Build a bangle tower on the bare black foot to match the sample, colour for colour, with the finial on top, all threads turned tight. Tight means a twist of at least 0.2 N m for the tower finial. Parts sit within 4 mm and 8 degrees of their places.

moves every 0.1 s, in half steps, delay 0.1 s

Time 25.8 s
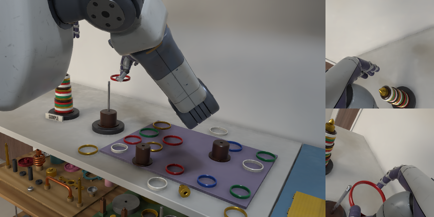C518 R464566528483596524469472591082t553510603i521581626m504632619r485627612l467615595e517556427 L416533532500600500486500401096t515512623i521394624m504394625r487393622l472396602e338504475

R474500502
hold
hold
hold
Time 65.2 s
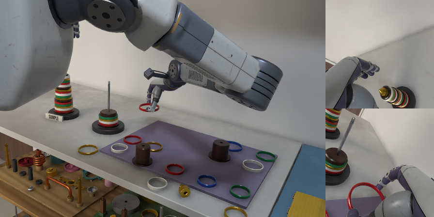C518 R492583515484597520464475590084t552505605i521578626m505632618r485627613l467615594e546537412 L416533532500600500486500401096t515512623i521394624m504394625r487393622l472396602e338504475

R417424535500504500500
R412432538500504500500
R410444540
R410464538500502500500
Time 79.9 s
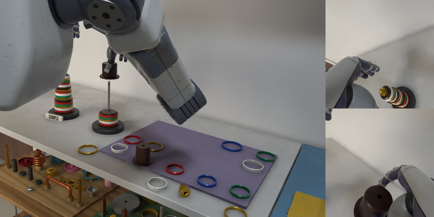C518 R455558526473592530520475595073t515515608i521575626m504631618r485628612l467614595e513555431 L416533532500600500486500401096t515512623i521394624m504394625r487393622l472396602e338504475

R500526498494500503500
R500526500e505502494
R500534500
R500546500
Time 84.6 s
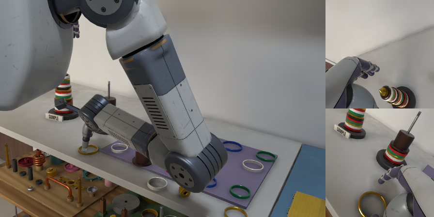C518 R446609475474594521509481598083t515515608i522595626m504631618r485628612l467614595e519571385 L416533532500600500486500401096t515512623i521394624m504394625r487393622l472396602e338504475

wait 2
R502516500498498500500
R502534502
R502540502498500500500
R500532500
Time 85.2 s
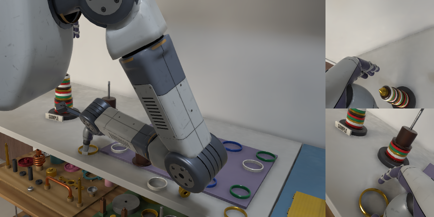C518 R446614475474595520509482598083t515515608i522595626m504631618r485628612l467614595e519572385 L416533532500600500486500401096t515512623i521394624m504394625r487393622l472396602e338504475

R500518500
hold
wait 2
Ri500489501
hold
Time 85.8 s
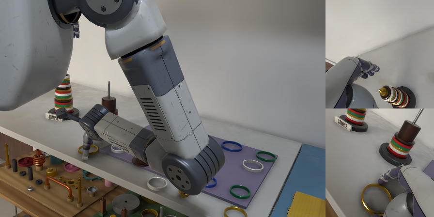C518 R446616475474595520509482598083t515515608i522595626m504631618r485628612l467614595e518572384 L416533532500600500486500401096t515512623i521394624m504394625r487393622l472396602e338504475

hold
Ri499491500
R500502498i498489500
hold
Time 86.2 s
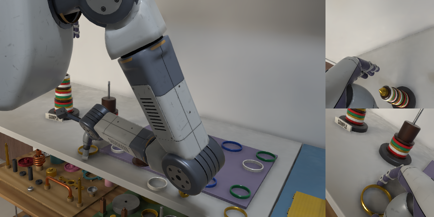C518 R446616475474595520509482598079t515515608i522588626m504631618r485628612l467614595e518572384 L416533532500600500486500401096t515512623i521394624m504394625r487393622l472396602e338504475

Ri499490500
Rt500501499
Ri500491500
hold
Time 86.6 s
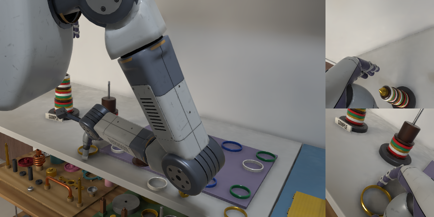C518 R446616475474594520509481598079t515514608i521587626m504631618r485628612l467614595e518572384 L416533532500600500486500401096t515512623i521394624m504394625r487393622l472396602e338504475

hold
hold
R500484500
R500462504
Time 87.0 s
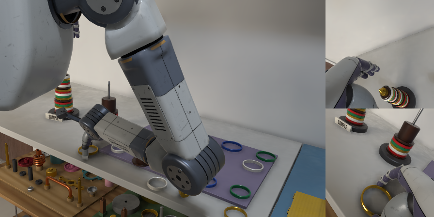C518 R446616475474594520509482598079t515514608i521587626m504631618r485628612l467614595e518572384 L416533532500600500486500401096t515512623i521394624m504394625r487393622l472396602e338504475

R503430516i499492500
R506412529e514488545
R507400539500502500500e513486559
R506398543e507486563
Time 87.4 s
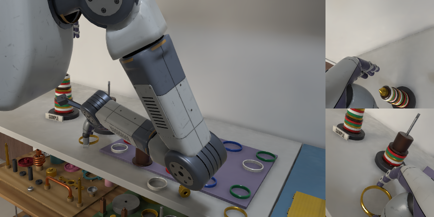C518 R447603478474595520509482598079t515514608i521586626m504631618r485628612l467614595e520570391 L416533532500600500486500401096t515512623i521394624m504394625r487393622l472396602e338504475

R506396543500502502500e500484564
R506398545500502502500e496482568
R507404553500504500500e492480574
R511410563500504500500
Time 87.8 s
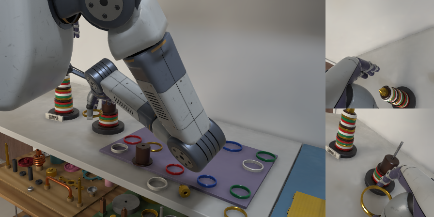C518 R448583487474594520511482598079t515514608i521586626m504631618r485628612l467614595e520567404 L416533532500600500486500401096t515512623i521394624m504394625r487393622l472396602e338504475

R511428577498506502500
R514442590500508502500
R515456600500508502500
R517468602
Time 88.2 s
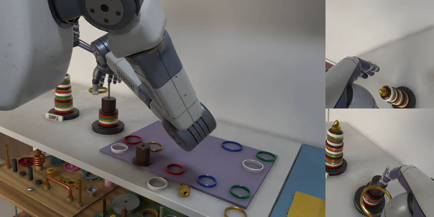C518 R451569503474594521516483597079t515514608i521586626m504631618r485628612l467614595e515562419 L416533532500600500486500401096t515512623i521394624m504394625r487393622l472396602e338504475

R518482598500504500500
R514490588e486472549
R510496567
R508498545
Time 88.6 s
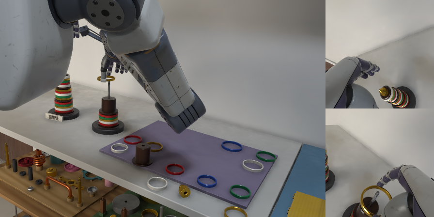C518 R453566519474594521518484597079t515514608i521586626m504631618r485628612l467614595e512558428 L416533532500600500486500401096t515512623i521394624m504394625r487393622l472396602e338504475

R504500522
hold
hold
hold
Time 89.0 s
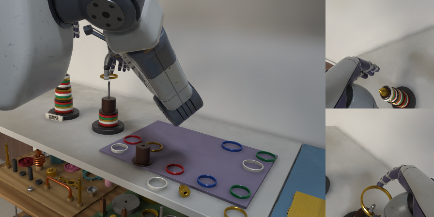C518 R454565525474594521518483597079t515514608i521586626m504631618r485628612l467614595e511556431 L416533532500600500486500401096t515512623i521394624m504394625r487393622l472396602e338504475

R500520498502500502500
R502542498
R502568498500500504500
R502578500499500506500
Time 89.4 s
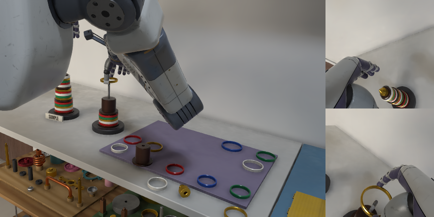C518 R454572525473594522518483597079t515514608i521586626m504631618r485628612l467614595e511559428 L416533532500600500486500401096t515512623i521394624m504394625r487393622l472396602e338504475

R500576498
R500562498500500504500
R500548500
R500544500
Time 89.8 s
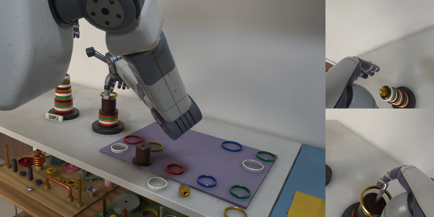C518 R455585525470593521518484597079t515514608i521586626m504631618r485628612l467614595e510563423 L416533532500600500486500401096t515512623i521394624m504394625r487393622l472396602e338504475

R500546500
R500552498e497510490
R500548498e499508492
R502536500
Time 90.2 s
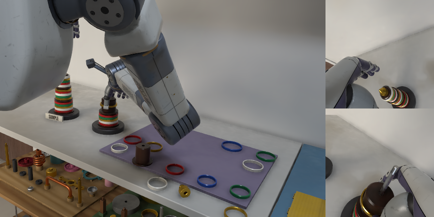C518 R454595525470593521518484597079t515514608i521586626m504631618r485628612l467614595e509564421 L416533532500600500486500401096t515512623i521394624m504394625r487393622l472396602e338504475

R502518500
R500506500
hold
hold
Rt500501500i500508500
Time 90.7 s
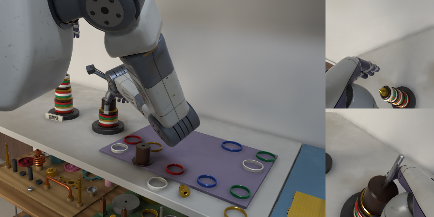C518 R455597525470593521518484597079t515514608i521586626m504631618r485628612l467614595e509565420 L416533532500600500486500401096t515512623i521394624m504394625r487393622l472396602e338504475

Rt500501500i500510499
Rt500499500i500513498
Rt500499500i500507499
Ri500501500
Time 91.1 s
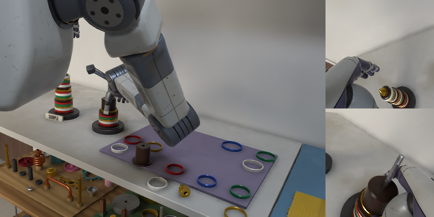C518 R455597525470593521518484597086t515514608i521599625m504631618r485628612l467614595e509565420 L416533532500600500486500401096t515512623i521394624m504394625r487393622l472396602e338504475

Ri500497501
Ri500497500
hold
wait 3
R522498498l499502498
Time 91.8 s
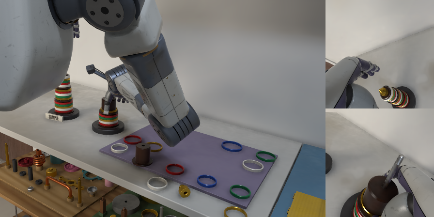C518 R455597525470593521518484597084t515514608i521595625m504631618r485628612l467614595e509565420 L416533532500600500486500401096t515512623i521394624m504394625r487393622l472396602e338504475

R549494494
R581490491
R602488485
R613494476500502500500
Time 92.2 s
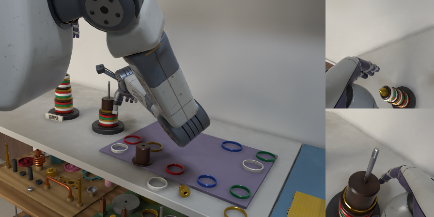C518 R465596524470593521518484597084t515514608i521595625m504631618r485628612l467614595e515564418 L416533532500600500486500401096t515512623i521394624m504394625r487393622l472396602e338504475

R613502468e577472451
R612508462500502498500e575468444
R612510460
R610512459500502498500
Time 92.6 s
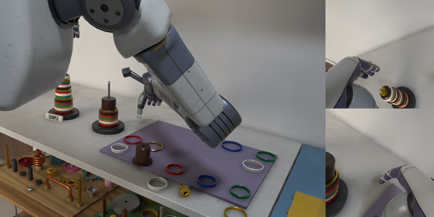C518 R490596516471593522519483597084t515514608i521595625m504631618r485628612l467614595e533557406 L416533532500600500486500401096t515512623i521394624m504394625r487393622l472396602e338504475

R610512459
R612512460500502498500
R612512460
R612512460500502498500
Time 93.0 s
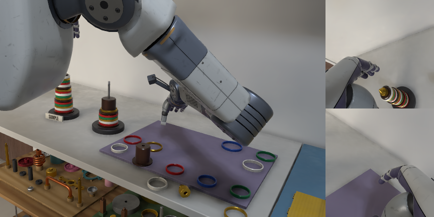C518 R512599508473594522520483596084t515514608i521595625m504631618r485628612l467614595e544549395 L416533532500600500486500401096t515512623i521394624m504394625r487393622l472396602e338504475

R612510462
R612510462500504498500
R612512460
R610514457
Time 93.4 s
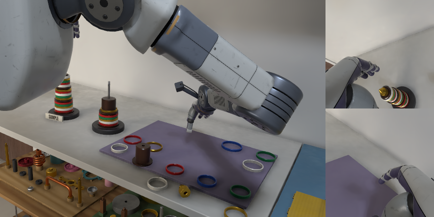C518 R531600502474594523522482596084t515514608i521595625m504631618r485628612l467615595e551541389 L416533532500600500486500401096t515512623i521394624m504394625r487393622l472396602e338504475

R612512460
R612510460500502498500
R612510460498504498500
R610512459
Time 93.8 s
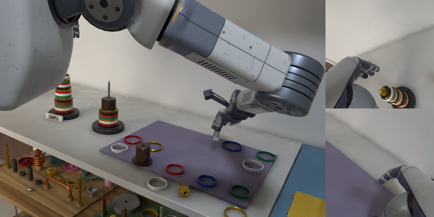C518 R553603494475594523523482596084t515514608i521595625m504631618r485628612l467615595e557530384 L416533532500600500486500401096t515512623i521394624m504394625r487393622l472396602e338504475

R610512459500502500500
R610512459502502498500
R610512461
R604510463
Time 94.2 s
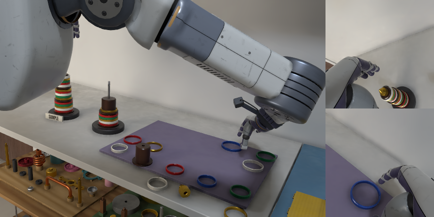C518 R575605486476594524524482595084t515514608i521595625m504631618r485628612l467615595e556532381 L416533532500600500486500401096t515512623i521394624m504394625r487393622l472396602e338504475

R591510468500502498500
R570506476
R546506484
R523502492
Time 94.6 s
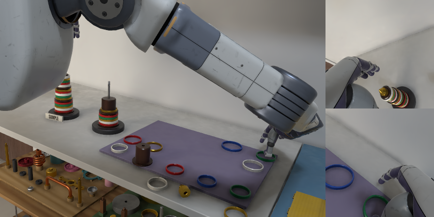C518 R592607480477594524525482595084t515514608i521595625m504631618r485628612l467615594e553537384 L416533532500600500486500401096t515512623i521394624m504394625r487393622l472396602e338504475

hold
hold
hold
R502518498
R502534498
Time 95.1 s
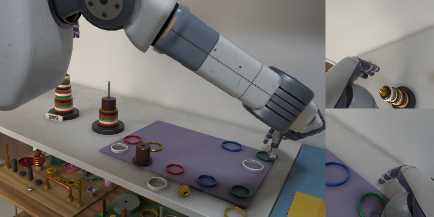C518 R593607479477594524525482595084t515514608i521595625m504631618r485628612l467615594e553538385 L416533532500600500486500401096t515512623i521394624m504394625r487393622l472396602e338504475

R500540498498500500500
R500532500
R500518500
hold
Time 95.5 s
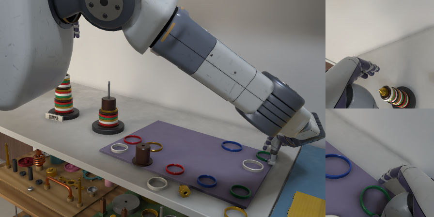C518 R594614479477595523525482595084t515514608i521595625m504631618r485628612l467615594e550542389 L416533532500600500486500401096t515512623i521394624m504394625r487393622l472396602e338504475

hold
hold
Ri500490501
hold
Ri500490501
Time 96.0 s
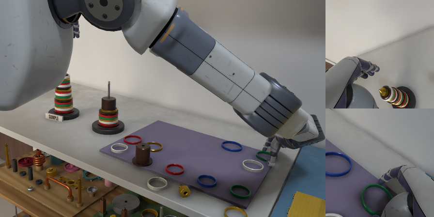C518 R594614479478595523525482595083t515514608i521593626m504631618r485628612l467615594e550542389 L416533532500600500486500401096t515512623i521394624m504394625r487393622l472396602e338504475

Ri500490500
Ri501490500
Ri501490500
Ri500490500
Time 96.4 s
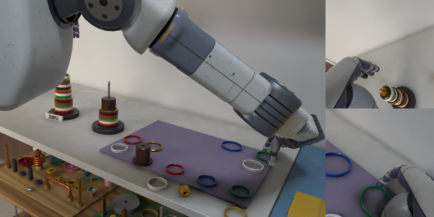C518 R594614479478595524525482595080t515513608i521585626m504631618r485628612l467615594e550542389 L416533532500600500486500401096t515512623i521394624m504394625r487393622l472396602e338504475

Rt500501500
hold
hold
R496484502e513482487
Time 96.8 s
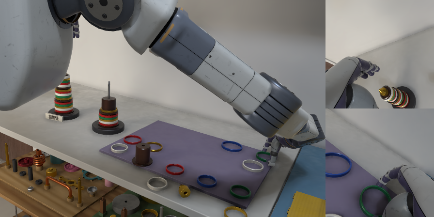C518 R594614479478595524525482595079t515513609i522584626m504631618r485628612l467615594e550542389 L416533532500600500486500401096t515512623i521394624m504394625r487393622l472396602e338504475

R486466505
R457454514
R421456525500498500500
R399458533t501502499
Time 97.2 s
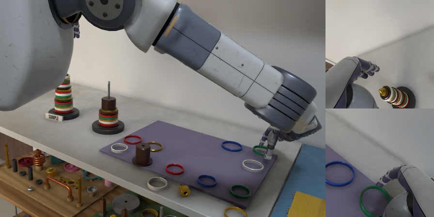C518 R588608481478595523525483595079t515513609i522584627m504631618r485628612l467615594e553537384 L416533532500600500486500401096t515512623i521394624m504394625r487393622l472396602e338504475

R394460537502496500500
R392462537
R394462537
R394462537500498502500
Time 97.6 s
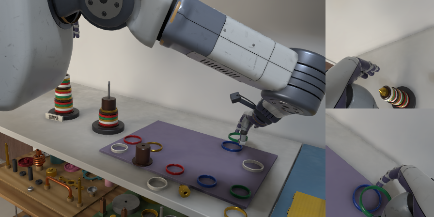C518 R565599488478595523523482596079t515513609i522584627m504631618r485628612l467615594e559525380 L416533532500600500486500401096t515512623i521394624m504394625r487393622l472396602e338504475

R390460537
R390462537500498502500
R390462537500498502500
R394462537500498502500
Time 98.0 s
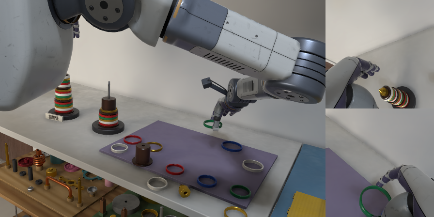C518 R546593494477595523522482596079t515513609i522584627m504631618r485628612l467615594e559524382 L416533532500600500486500401096t515512623i521394624m504394625r487393622l472396602e338504475

R396460537
R394462537502498500500
R394462537e476542542
R394464537500496502500e474540550
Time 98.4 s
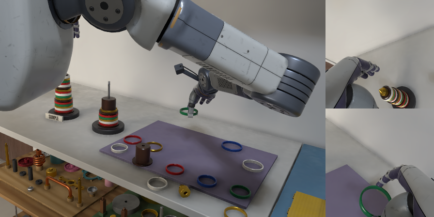C518 R525585502476594523521482596079t515513609i522584627m504631618r485628612l467615594e556531387 L416533532500600500486500401096t515512623i521394624m504394625r487393622l472396602e338504475

R394462537e469540556
R392464537e463542561
R392462537500498500500
R393462535
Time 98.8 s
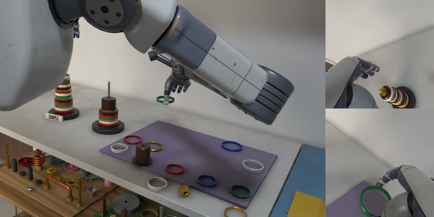C518 R505578509475594522519482596079t515513609i522584627m504631618r485628612l467615594e550539398 L416533532500600500486500401096t515512623i521394624m504394625r487393622l472396602e338504475

R393462535500496500500
R393462535
R394462537
R392468537500498500500
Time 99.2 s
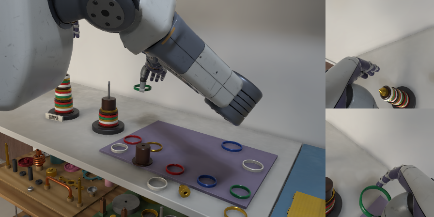C518 R484570516474594522518482597079t515513609i522584627m504631618r485628612l467615594e540546412 L416533532500600500486500401096t515512623i521394624m504394625r487393622l472396602e338504475

R392474537e431512576
R397484535e432508568
R407490532
R430496524
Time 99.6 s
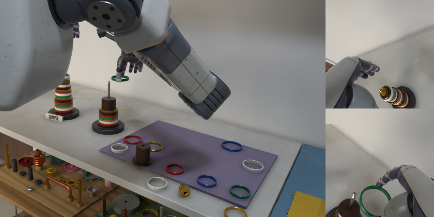C518 R461566524474594521517482597079t515513609i522584627m504631618r485628612l467615594e523549429 L416533532500600500486500401096t515512623i521394624m504394625r487393622l472396602e338504475

R450498516502500500500
R475500508
hold
hold
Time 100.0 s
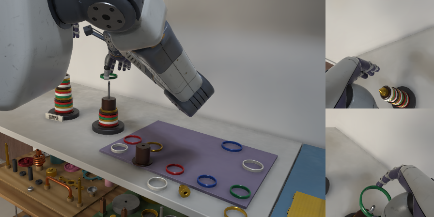C518 R454565526474594522517482597079t515513609i522584627m504631618r485628612l467615594e518550433 L416533532500600500486500401096t515512623i521394624m504394625r487393622l472396602e338504475

hold
hold
R500524498
R502550498498500502500
R502578498496500504500
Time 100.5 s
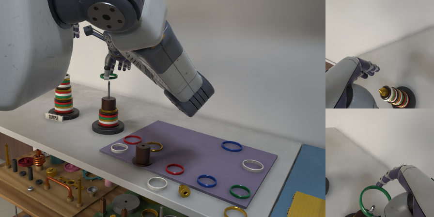C518 R454566526474594522517482597079t515513609i522584627m504631618r485628612l467615594e518550433 L416533532500600500486500401096t515512623i521394624m504394625r487393622l472396602e338504475

R504584498496500504500
R502578496
R500562498e497514486
R500552500500500500500
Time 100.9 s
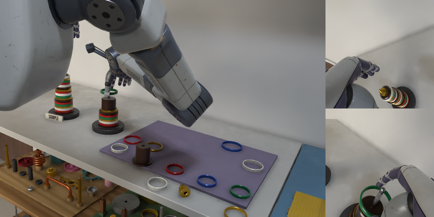C518 R455583525472594520517485597079t515513609i522584627m504631618r485628612l467615594e516556427 L416533532500600500486500401096t515512623i521394624m504394625r487393622l472396602e338504475

R500554500
R500550500
R500540500
R500522500
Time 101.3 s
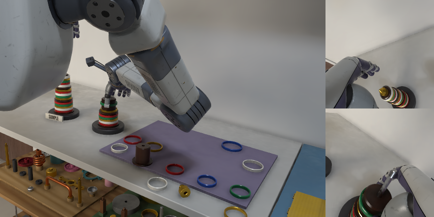C518 R455592525472594519517485597079t515513609i522584627m504631618r485628612l467615594e515558426 L416533532500600500486500401096t515512623i521394624m504394625r487393622l472396602e338504475

hold
hold
hold
hold
Rt500501500i500506500
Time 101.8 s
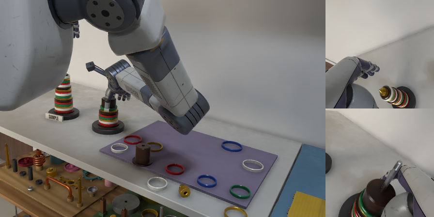C518 R455595525472594520517485597079t515513609i522584627m504631618r485628612l467615594e515559425 L416533532500600500486500401096t515512623i521394624m504394625r487393622l472396602e338504475

Rt500501500i500509499
Rt500499500i500510499
Rt500499500i500508499
Ri499504500
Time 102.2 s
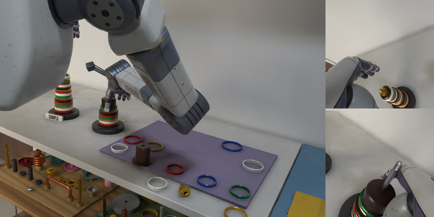C518 R455595525472594520517485597085t515513609i522595626m504631618r485628612l467615594e515559425 L416533532500600500486500401096t515512623i521394624m504394625r487393622l472396602e338504475

hold
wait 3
R522498496
R551494492
R586490485
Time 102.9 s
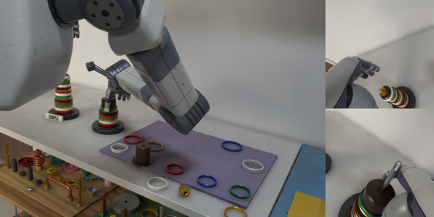C518 R456595525472594520517485597086t515513609i521596626m504631618r485628612l467615594e515559425 L416533532500600500486500401096t515512623i521394624m504394625r487393622l472396602e338504475

R604488477500502500500e574474460
R612496464e581472445
R607506449500504500500e578474433
R606514441500504500500
